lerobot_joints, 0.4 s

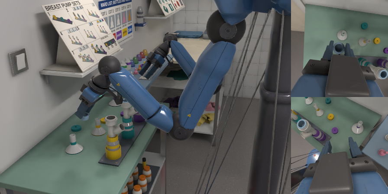R joints 26 6 127 45 -108 -47, 491 -251 1006, 50 50 -71, 71 -71 0, 58. L joints 10 15 124 8 -105 -10, 566 265 1022, 56 -5 -83, -9 -100 0, 38. Torso joints 671. Base. Camera 44 1126 1485, 28 -88 -39, -95 -30 -2
{"right_j1.pos": 26.1, "right_j2.pos": 5.7, "right_j3.pos": 126.6, "right_j4.pos": 44.5, "right_j5.pos": -107.8, "right_j6.pos": -47.4, "right_grip.pos": 61, "left_j1.pos": 9.5, "left_j2.pos": 14.6, "left_j3.pos": 123.8, "left_j4.pos": 8.4, "left_j5.pos": -104.9, "left_j6.pos": -10.1, "left_grip.pos": 40, "t1.pos": 671.2, "forward.pos": 0.0, "left.pos": 0.0, "turn_left.pos": 0.0}

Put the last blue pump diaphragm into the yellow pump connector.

{"right_j1.pos": 26.1, "right_j2.pos": 5.7, "right_j3.pos": 126.6, "right_j4.pos": 44.5, "right_j5.pos": -107.8, "right_j6.pos": -47.4, "right_grip.pos": 61, "left_j1.pos": 6.1, "left_j2.pos": 6.6, "left_j3.pos": 141.0, "left_j4.pos": 4.1, "left_j5.pos": -113.8, "left_j6.pos": -4.2, "left_grip.pos": 36, "t1.pos": 671.2, "forward.pos": -0.1, "left.pos": 0.1, "turn_left.pos": 0.0}
